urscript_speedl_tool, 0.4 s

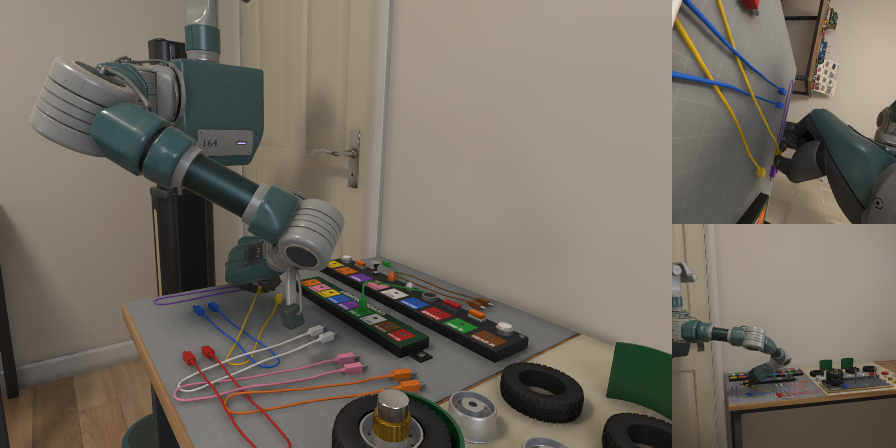R -121 263 678, 5 62 78, -100 0 7, 0, tips 15 38 123, 17 57 125, 7 45 64, -10 43 57, -22 41 52. Base. Camera 293, 1 21 98, 100 -3 0

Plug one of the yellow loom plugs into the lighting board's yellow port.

speedl(in_tool([-0.107, -0.029, -0.084, -0.15, 0.52, -0.14]), a=5)
rq_move(254)
set_thumb([0.000, -0.019, 0.007])
set_index([-0.003, 0.016, 0.007])
set_middle([0.000, 0.000, 0.000])
set_ring([0.000, 0.000, 0.000])
set_little([0.000, 0.000, 0.000])
set_base([0.000, 0.000, 0.000])
